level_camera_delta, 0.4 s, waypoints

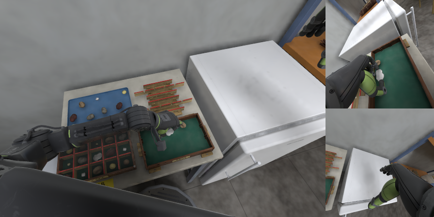R 344 217 316, 0 100 0, 20 0 98, 96, tips 15 -12 123, 21 106 124, 4 106 125, -13 107 122, -28 104 102. L 27 602 281, 2 100 1, -85 3 -53, 20, tips 17 -22 107, 17 -70 108, 6 -44 67, -10 -41 60, -22 -40 54. Base. Head 12 56. Camera 659, 0 83 56, 100 0 0

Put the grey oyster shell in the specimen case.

R501500500500500500500 L524549489501502500497t500499499i500503499m500500499r500500499l500500500 B500500500
